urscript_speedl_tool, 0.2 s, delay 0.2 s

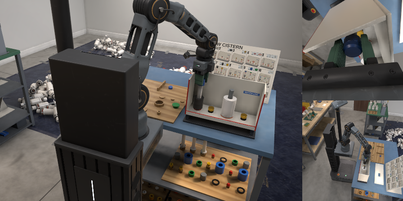R 247 495 1102, 1 100 0, 61 0 79, 33. Base. Camera 701, 2 48 88, 100 -3 0

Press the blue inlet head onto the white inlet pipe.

speedl(in_tool([0.000, 0.000, 0.026, 0.00, 0.00, 0.00]), a=5)
rq_move(195)
set_base([0.000, 0.000, 0.00])
